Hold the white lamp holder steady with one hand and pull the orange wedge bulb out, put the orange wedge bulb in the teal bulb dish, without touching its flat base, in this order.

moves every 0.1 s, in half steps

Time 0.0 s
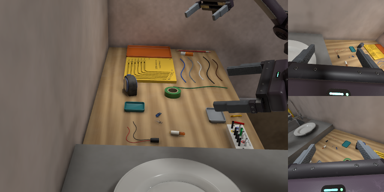C528 R550577545434532432432514572110e654600600 L543580413417532546539474589110e651608364

R503498500500500500460 L503498500500500500460
R501504493500502500460 L500504506500500497460
R500510482501504498460 L495512515497500492460
R497524461504510495500 L488524526493500486460
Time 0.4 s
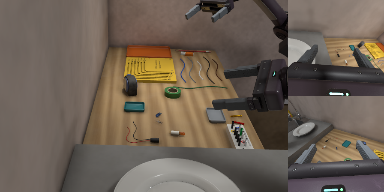C528 R549579542433533434434514574099e654600600 L542582415418537545537474589087e650606362

R496536441507516492460 L483536541490500478460
R494540434505516491460 L482542545488498474460
R494538439504516493460 L483540541490498475464
R496536444505516494468 L484538537491498477500e425458498
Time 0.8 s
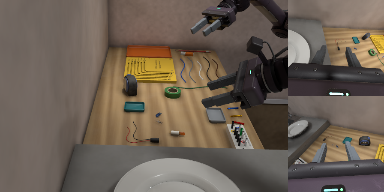C528 R547588528428540444445515582041e652598601 L537592425427555540531475592044e639590354

R496536441505516494500e462478510 L484538539490498475500e404496526
R495540438507516492500e440506490 L484540547488500474500e394504540
R494544434505518491500e420536468 L481542550488500474500e396492545
R493546428505518491500e409544453 L480544554487500473500e401470544
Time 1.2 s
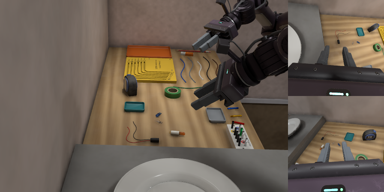C528 R545598514424547456457514589031e640600599 L533601435439571534526477594034e618588361

R495546427508518491500e403544438 L481546555486500470500e408442539
R496548422508520491500 L483546557485500468500e415422540
R497550421506520490500 L483546554485500468500e420422550
R496550422506520490500 L481548552485498468500e423430565
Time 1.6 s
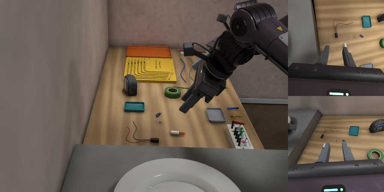C528 R544609497422555470472512595031e619610582 L528612447458587525521482596034e599574371

R495542427507518492500e446558364 L484544549486498470500e433442572
R497534439505516494500e494572357 L487532539490500478500e449458565
R501528453505512494500e517558391 L492524530492500482500e463468555
R503526460505512494500e510524440 L494522529493500483500e467474556
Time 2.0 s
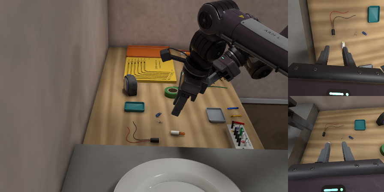C528 R542617483422560481483509598031e615624554 L525620455474595518517486598034e588563385

R501530453505514494500e488500468 L491528538490500481500e463472574
R495540438505516491500e466484468 L485540548488498474500e458466607
R491548437505520491500e456478459 L482546551486498470500e461464630
R489550443507522492500e455476454 L488548545485498468500e473470648
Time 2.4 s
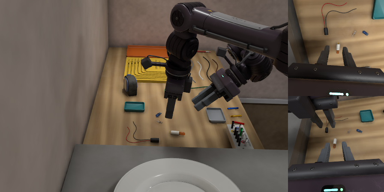C528 R540627470425565494497505600031e610623544 L521629465495600508514492599034e580556407

R486548459507520492500e464476459 L499544528485498471500e487484647
R483542480505516491500e473478474 L508542512488498474500e502500639
R483538496504514493500 L511536502490498478500e513518632
R485530503502510494500 L511526499493498483500e521534613
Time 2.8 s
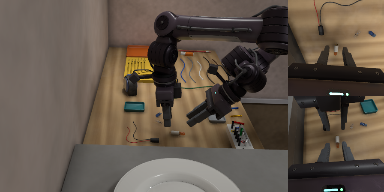C528 R536636466429570507510501599031e604619537 L522638468515599499512499599034e579555436

R489518504503506497500 L507512501495500490500e516534582
R496506502 Le513522543
R501500498
L510500495
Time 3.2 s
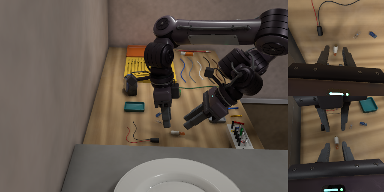C528 R535638467429570508512500599031e603618537 L522639468517598498512500599034e582559447

hold
hold
hold
hold
L507498498
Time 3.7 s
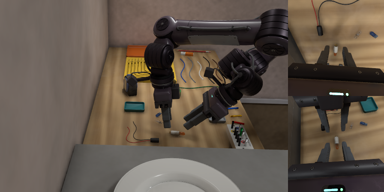C528 R535638467429570508512500599031e603618537 L522639468517598498512500599034e582559447

hold
R504496501
hold
R504498498
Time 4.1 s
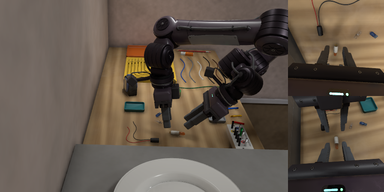C528 R535638467429570508512500599031e603618537 L522639468517598498512500599034e582559447

hold
hold
R500502500 L510502498
R499508502 L513506498e495498488
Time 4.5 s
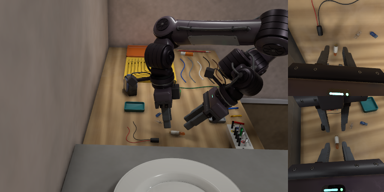C528 R535638466429570508512500599031e603618537 L522640468517598498512500599034e582559447

R495518503 L517514496e492492472
R490528502 L521518494e487490460
R489532501498500499500 L524522497e490492460
R490528502e483478514 L521522497502500501500e493496468
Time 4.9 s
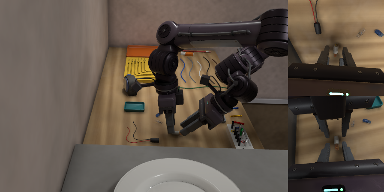C528 R532645467430571508512500599031e599615540 L525645468517598498512500599034e579556438

R496520502e485476511 L518520497e496500480
R500510500500500500500 L514518499e498504493
L510516498e500510503
R502500501 L507508498
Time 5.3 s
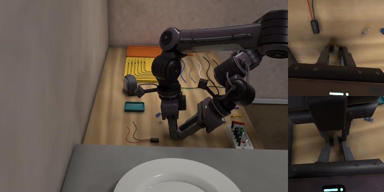C528 R532647467430571508512500599031e597612541 L527648468517599498512500599034e579556434

hold
R503498500 L503500500
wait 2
L506498500
hold
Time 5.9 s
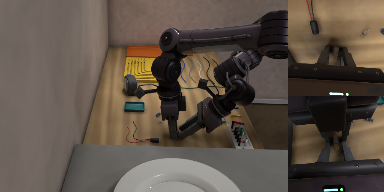C528 R532647467430571508512500599031e597612542 L527649468517599498512500599034e579556434

R503498500500500500495 L504498498500500500495
hold
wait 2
L506498500500500500495
R502498501500500500495 L506498500500500500495
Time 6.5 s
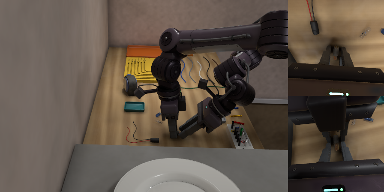C528 R532647467430571508512500599026e597612541 L527649468517599498512500599026e579556434

L504498498500500500495
R503498500500500500495 L504498498500500500495
L506500500500500500495
R503498500500500500495 L506500500500500500495
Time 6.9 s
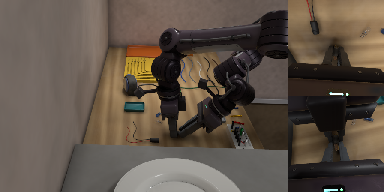C528 R532647467430571508512500599016e598612541 L527649468517598498512500599016e579556434

L504498498500500500495
R502498501500500500497 L504498498500500500496
hold
L506498500500500500496
hold
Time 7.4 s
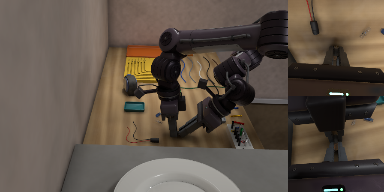C528 R532647467430571508512500599009e598612541 L527649468517598498512500599013e579556435

R501498498502500501497
hold
R503498500
hold
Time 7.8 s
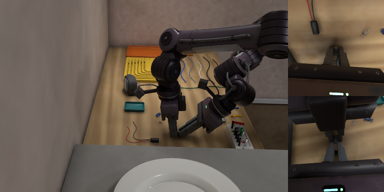C528 R532647467430571509512500599009e598612541 L527649468517598498512500599013e579556435

R507498498
R511498499
R515498497
R518498497
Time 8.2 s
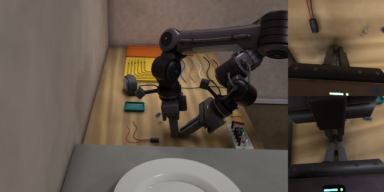C528 R533647467430571509512500599009e598613541 L528649468519598498512500599013e579556435

R522498496
R524498494
R518498497498500499500
R511498499
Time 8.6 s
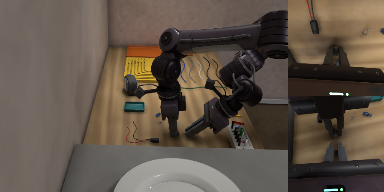C528 R537647467430571508512500599009e600615541 L527649468517598498512500599013e579556435

hold
hold
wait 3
L507498498
L510498498
